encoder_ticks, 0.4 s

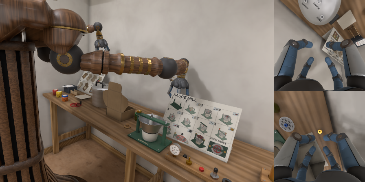R joints 24 87 -86 55 86 -92 84, 885 -201 964, -1 1 -100, 61 -79 -1, 46, tips 0 -33 179, 33 0 179, 0 33 179, -32 0 178. L joints 83 101 -66 110 91 -98 40, 608 546 1228, 29 17 -94, -93 -17 -32, 69, tips 0 45 179, 45 0 179, 0 -44 179, -44 0 178. Torso joints 281. Base. Camera -71 -902 1304, 60 76 -25, 80 -60 8
2318,3040,1074,2675,3021,1003,3000,46,0,-33,179,33,0,179,0,33,179,-32,0,178,2996,3192,1296,3303,3086,933,2502,69,0,45,179,45,0,179,0,-44,179,-44,0,178,281,0,0,2048

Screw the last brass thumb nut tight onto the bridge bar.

2304,2965,1038,2633,2982,1087,2902,46,0,-33,179,33,0,179,0,33,179,-33,0,178,2997,3192,1296,3303,3086,933,2502,69,0,44,179,45,0,178,0,-45,178,-44,0,179,281,0,0,2048
